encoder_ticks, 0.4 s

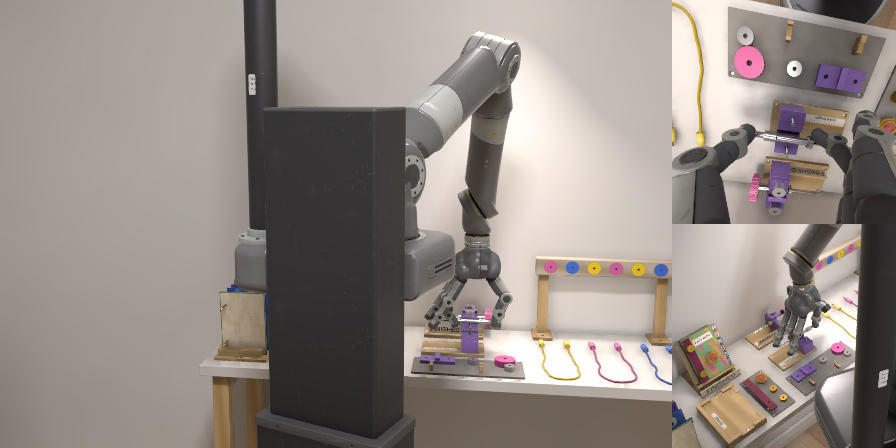R joints 13 55 22 99 -43 38 -98, 611 38 81, -1 0 -100, -47 88 0, 75, tips 0 -50 176, 30 102 174, 0 48 178, -30 106 171. Torso joints 902. Base. Camera -1085 -597 621, 84 51 -17, 51 -86 -1
2195,2677,2293,3172,1553,2482,928,75,0,-50,176,30,102,174,0,48,178,-30,106,171,902,0,0,2048

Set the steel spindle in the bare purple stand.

2186,2702,2288,3148,1550,2478,930,60,0,-38,175,30,108,170,0,28,176,-30,107,171,902,0,0,2048
